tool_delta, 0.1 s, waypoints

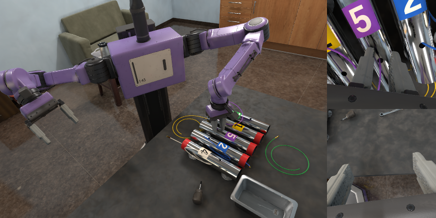R -394 429 444, 57 71 -42, -59 0 -81, 94. L 153 656 601, 1 100 -3, -97 0 -26, 26. Base. Camera 737, -9 65 75, 99 13 0

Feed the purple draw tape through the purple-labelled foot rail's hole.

R500500500501501499500 L504500488500499500500 B500500500
